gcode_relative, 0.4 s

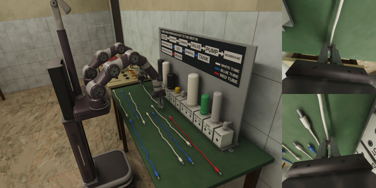R 520 -160 35, 0 -29 -96, 100 -2 0, 13. L 539 306 36, 2 29 -96, -100 6 0, 13. Base. Camera 19 -1239 759, 27 85 -46, 93 -35 -9

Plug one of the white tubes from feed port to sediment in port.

T1 G91 G1 X-1.2 Y26.1 Z79.5 A0.5 B-1.3 C11.4 S0.0
T2 G91 G1 X-5.5 Y-11.4 Z79.4 A-0.4 B-1.0 C-10.9 S0.0
